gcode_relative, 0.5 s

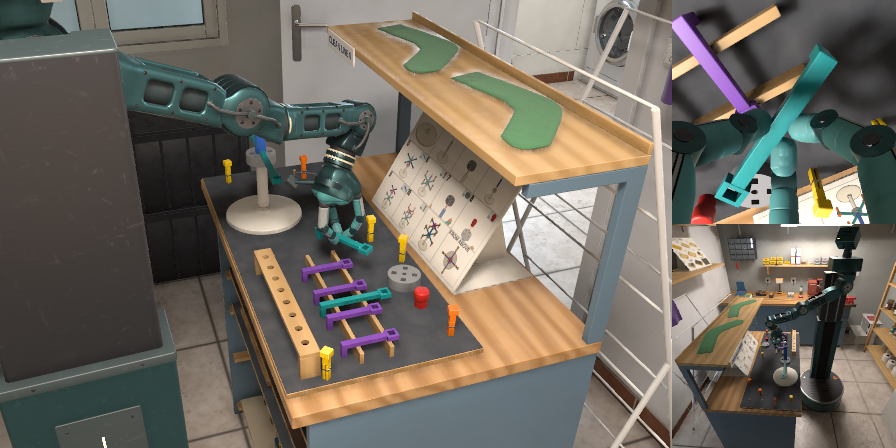R 189 -507 99, 4 -10 -99, 49 -86 10, 12, tips 0 -19 153, 11 6 152, -10 6 152. Base. Camera -940 -52 834, 80 -32 -51, -36 -93 1

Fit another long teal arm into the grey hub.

G91 G1 X26.7 Y-1.9 Z14.3 A0.9 B-1.7 C-33.8 S0.0
M100 (index) 0.5 0.0 0.1
M100 (middle) -0.9 -0.1 1.0
